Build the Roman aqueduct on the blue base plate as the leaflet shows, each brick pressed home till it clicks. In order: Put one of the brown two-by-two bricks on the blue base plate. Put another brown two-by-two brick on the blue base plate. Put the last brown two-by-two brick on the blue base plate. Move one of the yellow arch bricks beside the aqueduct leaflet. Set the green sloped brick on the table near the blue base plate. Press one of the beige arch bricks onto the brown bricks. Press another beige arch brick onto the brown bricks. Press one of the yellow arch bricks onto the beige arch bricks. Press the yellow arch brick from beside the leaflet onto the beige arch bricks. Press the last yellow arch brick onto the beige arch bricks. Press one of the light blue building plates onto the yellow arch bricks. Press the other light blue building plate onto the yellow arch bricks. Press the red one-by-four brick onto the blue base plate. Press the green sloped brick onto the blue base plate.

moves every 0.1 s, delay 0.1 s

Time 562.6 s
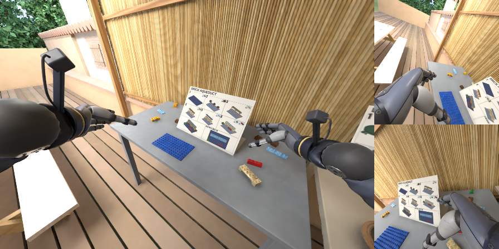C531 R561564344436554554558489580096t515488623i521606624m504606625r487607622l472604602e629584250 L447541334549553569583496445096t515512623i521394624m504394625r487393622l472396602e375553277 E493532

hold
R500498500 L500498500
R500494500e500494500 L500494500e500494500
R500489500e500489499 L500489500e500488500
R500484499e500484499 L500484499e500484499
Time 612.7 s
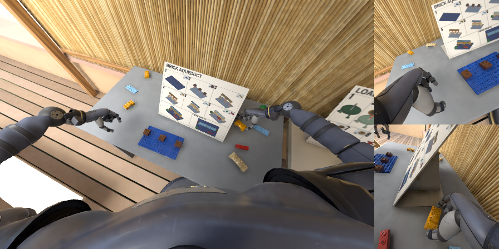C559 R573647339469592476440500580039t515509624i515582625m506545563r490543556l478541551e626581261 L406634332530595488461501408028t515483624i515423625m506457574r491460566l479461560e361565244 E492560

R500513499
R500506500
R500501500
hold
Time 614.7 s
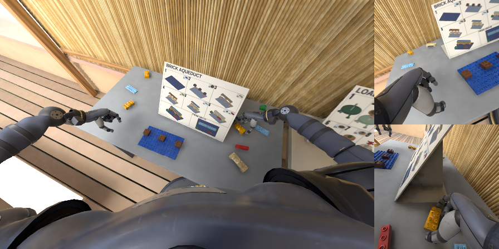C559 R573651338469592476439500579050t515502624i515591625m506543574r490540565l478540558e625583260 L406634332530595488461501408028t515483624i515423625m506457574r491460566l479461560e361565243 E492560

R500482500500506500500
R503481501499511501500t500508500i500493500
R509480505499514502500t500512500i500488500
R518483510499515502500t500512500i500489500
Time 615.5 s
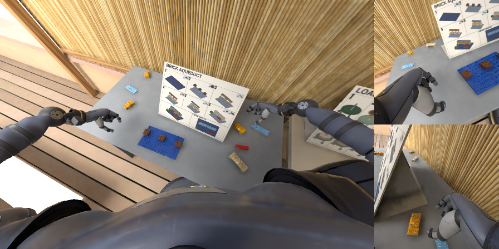C559 R587638348459590488472501596034t515512624i515580626m506543574r490541566l478540559e631569258 L406634332530595488461501408028t515483624i515423625m506457574r491460566l479461560e361565243 E492560

R537501524500518502500t500501500i500499500m499500500r500499500l501500500
R535500523500518502500t500501500m500500501r500500501
R533500522500517502500m500500501e501492510
R530500521500516502500e504479516
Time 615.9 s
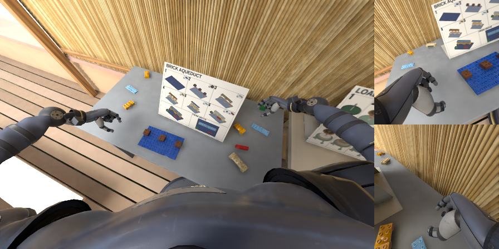C559 R603638359453588499499500600029t515516624i515577626m506543574r490540566l479539559e630572260 L406634332530595488461501408028t515483624i515423625m506457574r491460566l479461560e361565243 E492560

R528499519501515501500e505473518
R526499516501514501500e503476517
R523500514500513501500e500483514
R520503512500512501500e499486515
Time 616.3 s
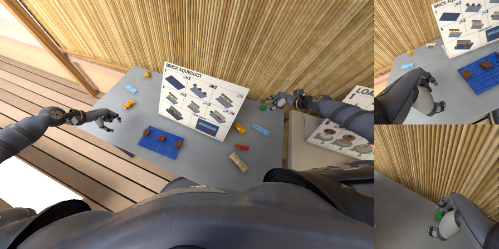C559 R614638367452587509519500598030t515516624i515578626m506543574r490540566l479540559e631562267 L406634332530595488461500408028t515483624i515423625m506457574r491460566l479461560e361565243 E492560

R518505510500512501500e499490512
R516508508501513500500e498490512
R510514505501512501500e497494512
R504515502500509501500e497498509
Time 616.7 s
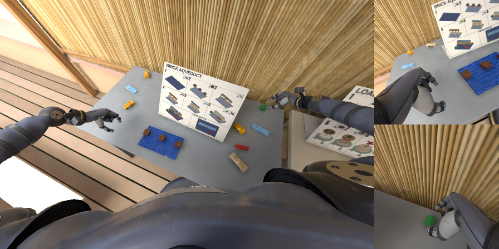C559 R622641373453586520539500592030t515516624i515578626m506543574r490540566l479540559e630558273 L406634332530595488461501408028t515483624i515423625m506457574r491460566l479461560e361565243 E492560

R502513499500507500500e499502505
R500507499e499499504
Re499499502
R500500500
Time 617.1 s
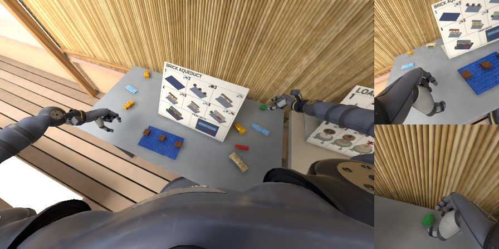C559 R623645373454586525547500588030t515516624i515578626m506543574r490540566l479540559e630557276 L406634332530595488461501408028t515483624i515423625m506457574r491460566l479461560e361565243 E492560

hold
R499501500
R496504502500503500500
R492507504500506500500
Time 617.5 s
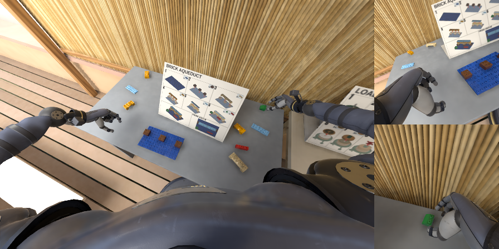C559 R623645373455586524547500588030t515516624i515578626m506543574r490540566l479540559e629558276 L406634332530595488461501408028t515483624i515423625m506457574r491460566l479461560e361565243 E492560

R491510505500504500500
R494514504t500503500i500497500
R497514501t500505500i500495500
R500509500t500505500i500495500
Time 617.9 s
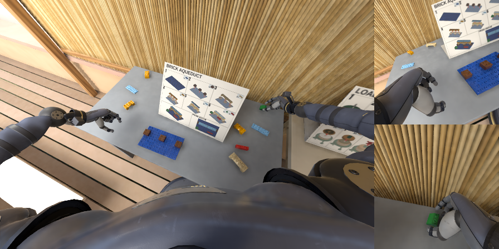C559 R620651375456586526552500586027t515518624i515576626m506543574r490540566l479540559e628559280 L406634332530595488461501408028t515483624i515423625m506457574r491460566l479461560e362565243 E492560

R500504499t500504500i500495500
Rt500504500i500494500
Rt500504500i500494500
Rt500504500i500494500
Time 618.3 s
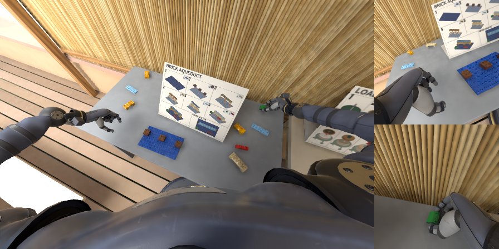C559 R620652375456586527552500586019t515523624i515569626m506543574r490540566l479540559e627561280 L406634332530595488461501408028t515483624i515423625m506457574r491460566l479461560e361565243 E492560

Rt500501500i500497500
Rt500505499i501494498r500500499
Rt500512497i501488496m500500497r500500497l500500498
Rt501518495i502483494
Ri502484495m500500497r500500497l500500497
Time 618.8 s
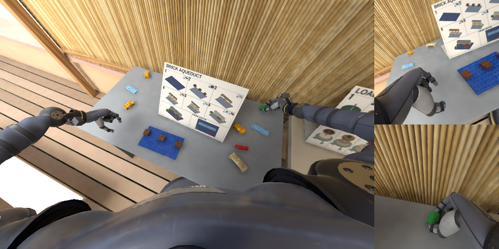C559 R620652375456586527552500586016t515524624i516567625m506543574r490540566l479540559e627561280 L406634332530595488461501408028t515483624i515423625m506457574r491460566l479461560e361565243 E492560

Rm500500497r500500497
R499496500m500500497l501500498
R498488498m500500497r500500497l501501498
R495480493500498500500
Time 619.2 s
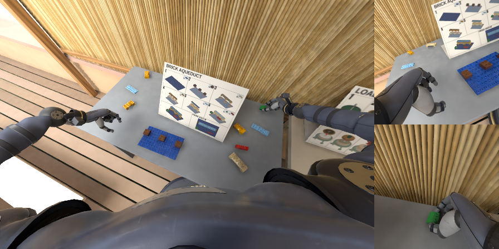C559 R620652375456586526552500586015t515525624i515566625m506544569r490540562l479540556e627560280 L406634332530595488461501408028t515483624i515423625m506457574r491460566l479461560e361565243 E492560

R488477483500494500500m500500497r500500497l500500498
R480478473500490500500
R473482466500485500500m500500497r499501497l500500498
R468486462500482501500
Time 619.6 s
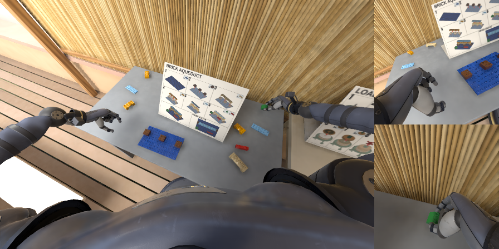C559 R614643368454586523544500590015t515525624i515566625m507544566r491540559l479540553e631550274 L406634332530595488461500408028t515483624i515423625m506457574r491460566l479461560e361565243 E492560

R467489461500481501500
R467491461500481501500m500501498r500501499l500501499
R466492461500481501500
R465492462500481500500
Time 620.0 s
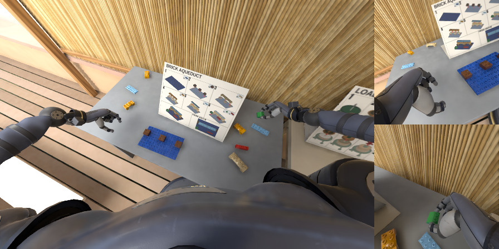C559 R600638350449586510518500598015t515525624i515566625m507544564r490541557l479541552e634547262 L406634332530595488461500408028t515483624i515423625m506457574r491460566l479461560e361565243 E492560

R465494462499481500500r500502499
R464495462499481501500
R464496463500481501500
R463498462500481500500e500498492
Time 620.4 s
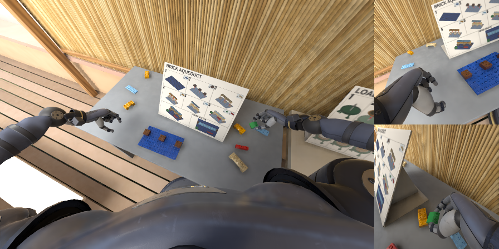C559 R586636335449586496493500600015t515525624i515566625m507545562r490543556l478541551e635545254 L406634332530595488461501408028t515483624i515423625m506457574r491460566l479461560e361565243 E492560

R463498463500481500500e500499495
R461498464499482501500
R460500465499482500500
R458500468499481500500
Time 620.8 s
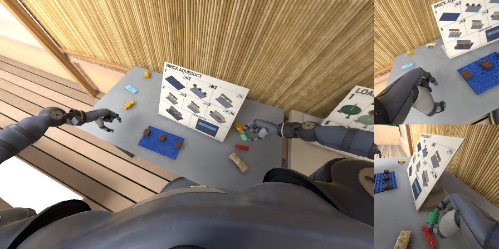C559 R570634317452586482465500594015t515525624i515566625m507545562r490543556l478541551e635544252 L406634332530595488461501408028t515483624i515423625m506457574r491460566l479461560e361565243 E492560

R456499473500481501500
R454499477500482501500
R452500480499482501500
R457500484499484501500e493516536
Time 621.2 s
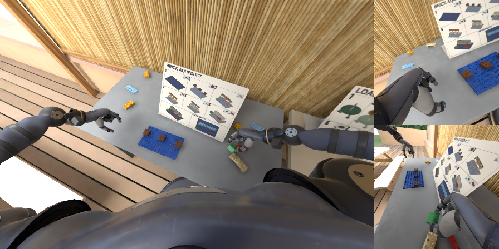C559 R551634303458585469440500580015t515525624i515566625m507545562r490543556l478541551e634547261 L406634332530595488461501408028t515483624i515423625m506457574r491460566l479461560e361565243 E492560

R472500491500490500500
R485499496500494500500
R489500496500496500500
R489500497500496500500
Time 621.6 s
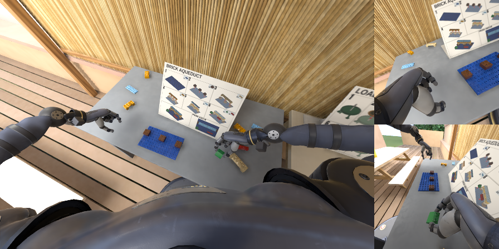C559 R535634297466585460424500565015t515525624i515566625m507545562r490543556l478541551e631552272 L406634332530595488461500408028t515483624i515423625m506457574r491460566l479461560e361565243 E492560

R486499497499496502500e493497522
R486499498500496501500e490488532
R490500499501496499500e487483534
R491501497500496500500e485484532
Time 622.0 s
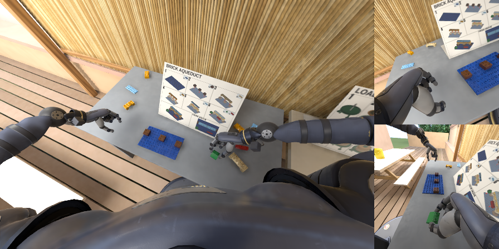C559 R530634296467584458421499561015t515525624i515566625m507545562r490543556l478541551e628551282 L406634332530595488461501408028t515483624i515423625m506457574r491460566l479461560e361565244 E492560

R485500496499494500500e480488536
R469500495499488500500e463491555
R453500494499484500500e440490570
R446501493499482500500e432496563
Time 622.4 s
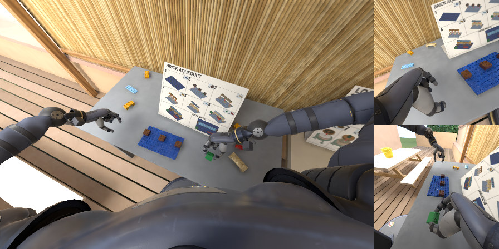C559 R521634294472584454414500551015t515525624i515566625m507545562r490543556l478541551e617545301 L406634332530595488461501408028t515483624i515423625m506457574r491460566l479461560e361565244 E492560

R444500493499482500500e439508546 Le500501499
R445499493499482501500e449520531
R446499494499482501500e452526523
R445500495499482501500e450529518
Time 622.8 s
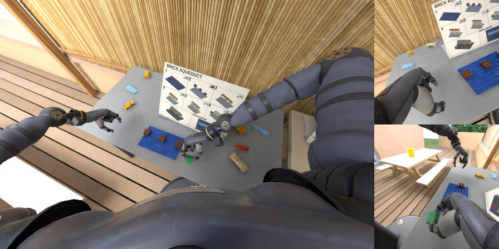C559 R498635290487583446403501525015t515525624i515566625m507545562r490543556l478541551e590547323 L406635332530595488461500408028t515483624i515423625m506457574r491460566l479461560e362565243 E492560

R444500496499482501500e446528514
R444500497499482500500e444527509
R445500497499482500500
R446500496499482501500
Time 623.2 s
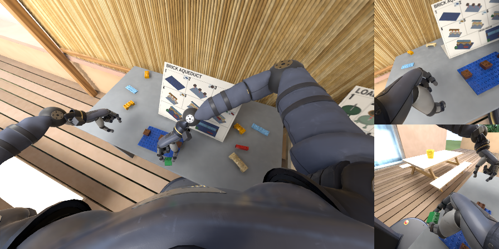C559 R473635288503582443400501496015t515525624i515566625m507545562r490543556l478541551e566560329 L406634332530595488461500408028t515483624i515423625m506457574r491460566l479461560e362565243 E492560

R448500496499483501500
R453500496500485500500
R461500497500488500500e453516487
R473499498500492500500e469518487
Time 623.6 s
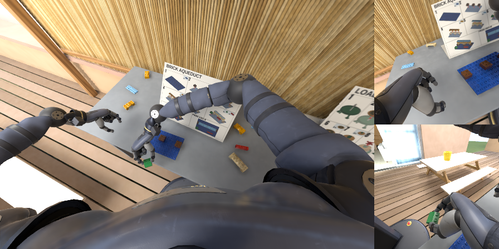C559 R453635287516581444404500472015t515525624i515566625m507545562r490543556l478541551e538569327 L406635332530595488461500408028t515483624i515423625m506457574r491460566l479461560e361565243 E492560

R484499499500495500500e482515489
Re492506495
R499501500
hold
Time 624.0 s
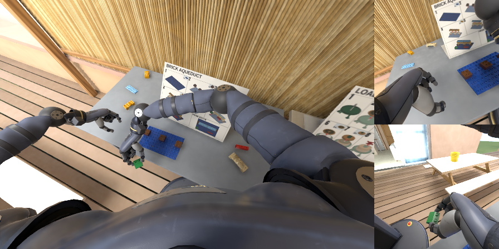C559 R442634286523581445408500461015t515525624i515566625m507545562r490543556l478541551e528575322 L406634332530595488461501408028t515483624i515423625m506457574r491460566l479461560e361565243 E492560

R500500500
B500500501
B500500505
B500500513
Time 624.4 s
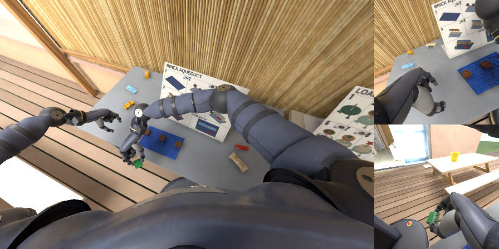C559 R442634286523581446408500461015t515525624i515566625m507545562r490543556l478541551e528575322 L406634332530595488461501408028t515483624i515423625m506457574r491460566l479461560e361565243 E492560

B500500522
L499500499 B500500531
B500500538
R500500499 B500500545
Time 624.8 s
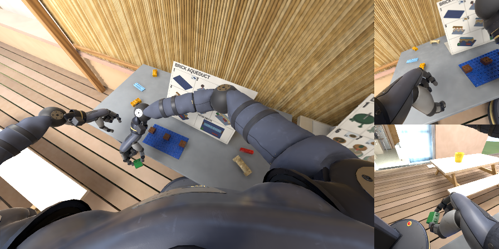C559 R442634286523581446408500461015t515525624i515566625m507545562r490543556l478541551e530575322 L406634332530595488461500408028t515483624i515423625m506457574r491460566l479461560e362565245 E492560

R500500499 B500500551
L499499499 B500500558
B500500563
B500500568
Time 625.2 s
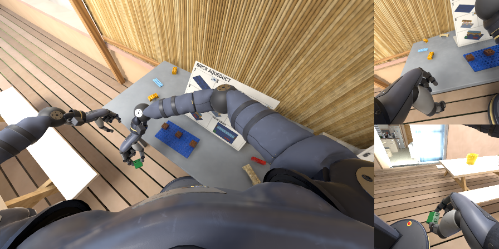C559 R442634286523581446408500461015t515525624i515566625m507545562r490543556l478541551e531575321 L405634331530595488461500408028t515483624i515423625m506457574r491460566l479461560e362565246 E492560

B500500572
B500500575
B500500577
L500500499 B500500580
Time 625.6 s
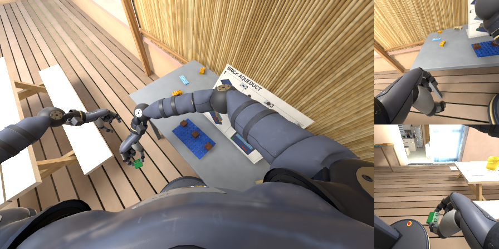C559 R442635286523581446408500461015t515525624i515566625m507545562r490543556l478541551e531575321 L405634331530595488461501408028t515483624i515423625m506457574r491460566l479461560e362565247 E492560

B500500581
B500500581
R500500499 B500500579
B501500578
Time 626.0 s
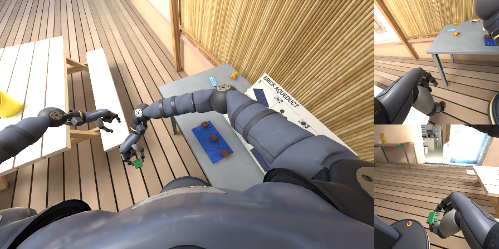C559 R442635286523581446408500461015t515525624i515566625m507545562r490543556l478541551e531575321 L405634331530595488461501408028t515483624i515423625m506457574r491460566l479461560e362565247 E492560

B501500575
B500500572
B500500568
B500500563
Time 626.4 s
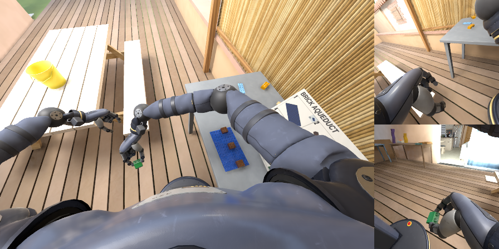C559 R442635286523581446408500461015t515525624i515566625m507545562r490543556l478541551e531575321 L405634331530595488461501408028t515483624i515423625m506457574r491460566l479461560e362565246 E492560

L501500500 B500500557
R501499501 L501500501 B500500550
B500500544
B500500537
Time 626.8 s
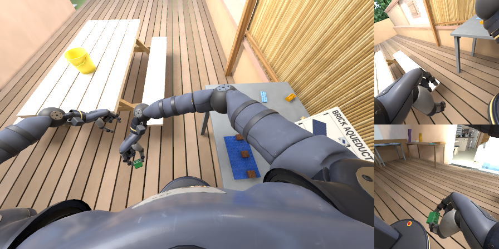C559 R442634286523581446408500461015t515525624i515566625m507545562r490543556l478541551e528574322 L405634331530595488461501408028t515483624i515423625m506457574r491460566l479461560e362565243 E492560

B500500529
L501500501 B500500521
L502500501 B500500513
R501500501
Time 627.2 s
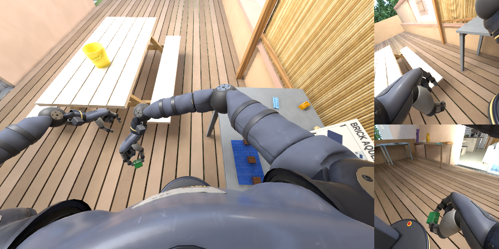C559 R442634286523581446408500461015t515525624i515566625m507545562r490543556l478541551e529574322 L406634332530595488461501408028t515483624i515423625m506457574r491460566l479461560e362565244 E492560

B506500501
B516500500
B528500500
B538500500
